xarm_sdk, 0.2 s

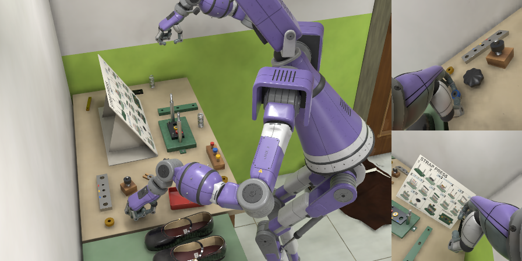R 585 -241 301, 0 0 -100, 86 50 0, 18, tips 17 24 106, 17 71 108, 7 44 74, -10 40 66. L 476 434 8, 1 0 -100, -86 -50 0, 7, tips 18 -30 106, 19 -62 108, 6 -44 71, -10 -40 63. Base. Camera -36 1410 1155, 24 -77 -59, -96 -28 -3
right.set_servo_cartesian([585.4, -241.4, 300.8, -179.9, -0.1, 120.3])
right.set_gripper_position(159)
right.move_thumb(17.3, 24.2, 105.9)
right.move_index(17.3, 70.5, 107.6)
right.move_middle(6.5, 43.7, 73.9)
right.move_ring(-10.3, 40.3, 65.7)
left.set_servo_cartesian([475.5, 433.8, 8.2, -179.7, -0.4, -59.9])
left.set_gripper_position(65)
left.move_thumb(18.0, -30.4, 105.6)
left.move_index(18.6, -61.6, 107.6)
left.move_middle(6.4, -43.8, 71.1)
left.move_ring(-10.0, -40.3, 62.9)
base.move(0.0, 0.0, 0.0)

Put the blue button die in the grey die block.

right.move_index(17.2, 70.8, 107.5)
right.move_middle(6.5, 44.1, 73.2)
right.move_ring(-10.3, 40.3, 65.8)
left.set_servo_cartesian([475.5, 433.8, 9.2, -179.7, -0.4, -59.9])
left.set_gripper_position(0)
left.move_thumb(18.0, -36.4, 103.6)
left.move_index(19.6, -52.6, 103.6)
left.move_middle(6.4, -43.8, 68.8)
left.move_ring(-10.0, -40.3, 60.6)
base.move(-0.1, -0.2, 0.0)
